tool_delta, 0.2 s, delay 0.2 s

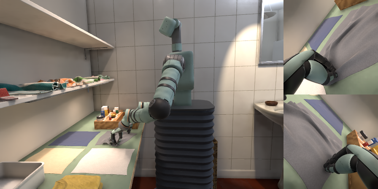R -104 425 1183, -2 100 0, -96 -2 29, 0, tips 11 41 104, 18 43 106, 3 43 106. L -163 426 999, -1 100 1, 96 1 -29, 0, tips 13 -36 102, 16 -47 104, 4 -46 104. Base. Camera 438, -1 14 99, 100 4 0

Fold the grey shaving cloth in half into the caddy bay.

R500499503500500500500t506531482i496476487m501488493 L499500501500500500500t503474485i500519491m500507496 B500500500
